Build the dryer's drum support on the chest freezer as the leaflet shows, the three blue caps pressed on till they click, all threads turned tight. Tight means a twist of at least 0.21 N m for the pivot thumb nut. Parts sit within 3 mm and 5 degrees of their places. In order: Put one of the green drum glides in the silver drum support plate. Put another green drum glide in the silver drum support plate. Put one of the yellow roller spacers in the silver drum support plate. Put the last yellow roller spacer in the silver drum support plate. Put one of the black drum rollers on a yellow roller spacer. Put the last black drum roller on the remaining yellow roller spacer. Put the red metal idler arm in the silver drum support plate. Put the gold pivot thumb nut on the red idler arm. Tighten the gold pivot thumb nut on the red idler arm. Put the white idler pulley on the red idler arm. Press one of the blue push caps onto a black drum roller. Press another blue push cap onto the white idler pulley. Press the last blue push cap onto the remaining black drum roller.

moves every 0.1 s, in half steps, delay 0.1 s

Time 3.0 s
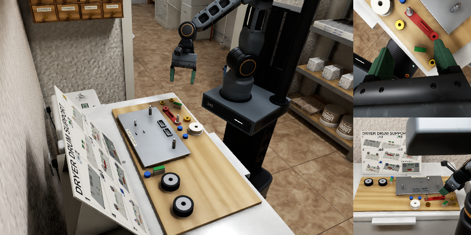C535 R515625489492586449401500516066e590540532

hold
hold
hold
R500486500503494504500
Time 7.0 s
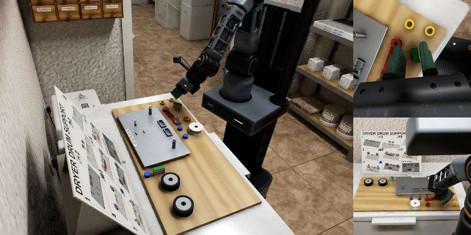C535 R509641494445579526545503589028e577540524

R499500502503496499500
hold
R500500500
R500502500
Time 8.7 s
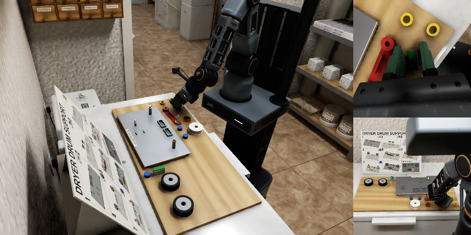C535 R509652494443578525543502590028e569543515

hold
hold
hold
hold
R500484500496506500500
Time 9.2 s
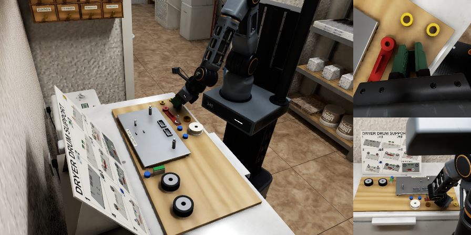C535 R509652494443578525543502590013e569543515

R501468498490514502500
R500466496480528504500
R496470489471544506500
R492474483463558507500
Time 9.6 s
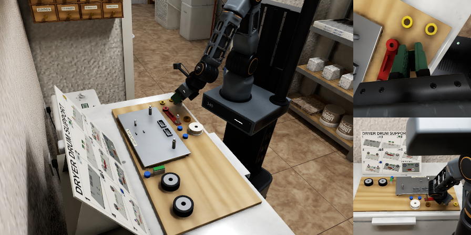C535 R509647494445580525553509585013e572542519

R492478479460568505500
R492482474456576504500
R491486472455580501500
R490490469454584498500
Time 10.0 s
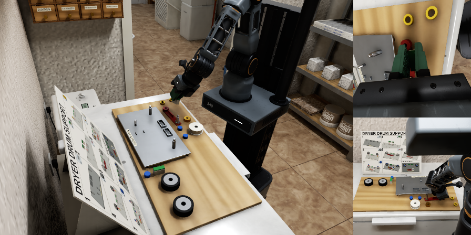C535 R507642490454585525584532544013e573541520

R491494467456586495500
R491498467460586492500
R490498469460588490500
R492498470464588487500
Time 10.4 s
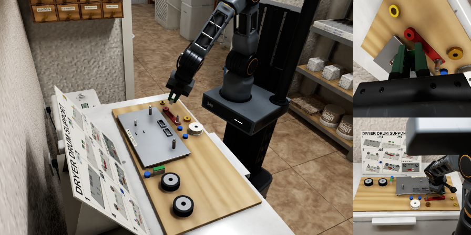C535 R505641483472594520591533474013e569542518

R493500468465588486500
R492500465466588482500
R492500465468588478500
R491500467470588475500
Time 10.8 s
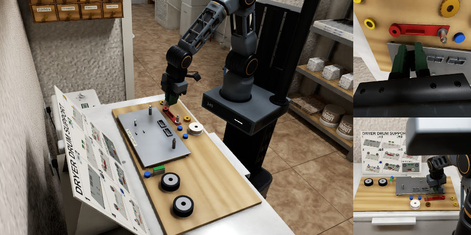C535 R504641476491599506555509417013e564544516

R492500465473588472500
R491500463475586468500
R491500463475584464500
R488500464476582462500
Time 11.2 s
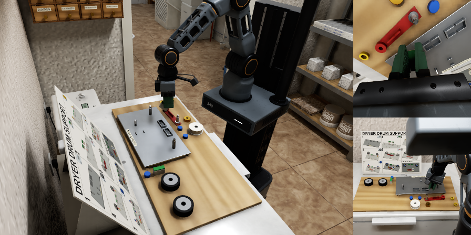C535 R502641468509598484492485401013e557546514

R488502464479578459500
R488502464483570461500
R489504466485562462500
R490506469488552465500
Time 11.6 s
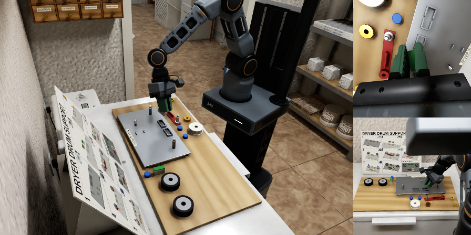C535 R500641460521589460435483426013e551549513

R490510473490542469500
R493512481494532475500
R497514488495522482500
R500510496498510490500
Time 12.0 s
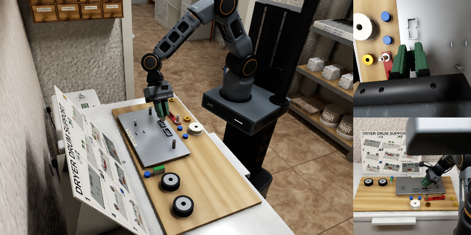C535 R498643454526580446412497453013e545553512

R500504500499504497500
R500500500
hold
hold
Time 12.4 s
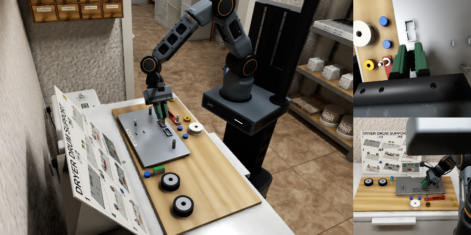C535 R498644454526579444410500457013e544553511

R500506500
R502512501
R502516501
R500514500
